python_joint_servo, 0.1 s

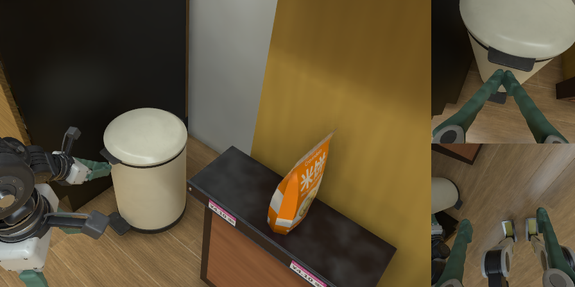R joints 37 3 -59 105 16 -96 43, 353 34 593, 10 10 -99, 0 -99 -10, 124. L joints 21 -3 12 47 26 8 30, 311 493 315, 49 56 -67, 76 -66 1, 0. Torso joints 326. Camera 527 -262 1142, 9 72 -69, 100 -7 6
right.servo_j([0.650, 0.045, -1.028, 1.827, 0.278, -1.679, 0.758])
right.gripper.move(0.124)
left.servo_j([0.365, -0.044, 0.216, 0.827, 0.452, 0.132, 0.532])
left.gripper.move(0.000)
torso.move(0.326)

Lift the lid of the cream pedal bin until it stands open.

left.servo_j([0.317, -0.038, 0.206, 0.956, 0.444, 0.048, 0.511])
